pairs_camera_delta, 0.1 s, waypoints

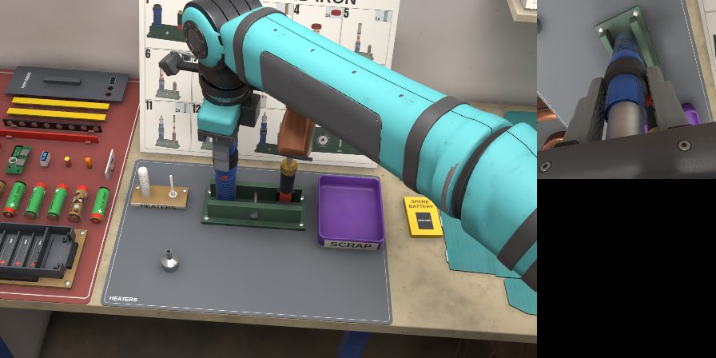R -62 -40 904, -5 64 77, 23 -74 63, 37. Camera 814, 5 -64 -77

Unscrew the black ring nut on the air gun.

position x=+0 y=+0 z=+0 rotation rx=+0.1 ry=-0.5 rz=-0.5 grip=-12
